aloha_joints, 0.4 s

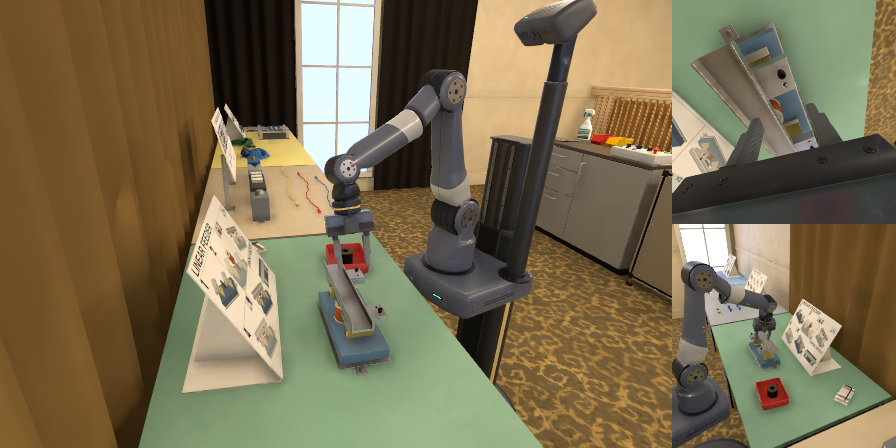R joints -2 22 93 19 66 -76, 460 78 150, 0 29 -96, -94 34 11, 56. Torso joints 492. Base. Camera 900 779 586, -45 -81 -38, -88 48 2
[-0.031, 0.388, 1.625, 0.329, 1.145, -1.320, 0.51, 0.492, 0.000, 0.000, 0.000]

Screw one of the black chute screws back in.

[-0.055, 0.362, 1.641, 0.240, 1.145, -1.760, 0.51, 0.492, 0.000, 0.000, -0.001]
